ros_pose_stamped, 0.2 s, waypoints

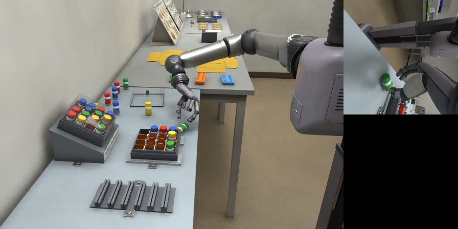R 415 -233 47, 25 51 -82, -89 45 0, 30, tips 13 18 104, 20 61 105, 5 61 105, -9 34 55. Base. Camera 367 752 533, 9 -90 -43, -100 -9 0
pose: {position: {x: 0.4154, y: -0.2327, z: 0.0472}, orientation: {x: -0.501, y: 0.812, z: 0.159, w: 0.253}}
gripper: {position: 0.0296}
thumb: {thumb_x: 0.0130, thumb_y: 0.0184, thumb_z: 0.1041}
index: {index_x: 0.0202, index_y: 0.0607, index_z: 0.1050}
middle: {middle_x: 0.0049, middle_y: 0.0606, middle_z: 0.1048}
ring: {ring_x: -0.0087, ring_y: 0.0336, ring_z: 0.0555}
base: {forward: 0.0000, left: 0.0000, turn_left: 0.000}

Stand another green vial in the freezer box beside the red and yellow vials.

pose: {position: {x: 0.4153, y: -0.2325, z: 0.0358}, orientation: {x: -0.501, y: 0.812, z: 0.159, w: 0.253}}
gripper: {position: 0.0295}
thumb: {thumb_x: 0.0130, thumb_y: 0.0182, thumb_z: 0.1042}
index: {index_x: 0.0202, index_y: 0.0608, index_z: 0.1050}
middle: {middle_x: 0.0048, middle_y: 0.0607, middle_z: 0.1047}
ring: {ring_x: -0.0088, ring_y: 0.0336, ring_z: 0.0548}
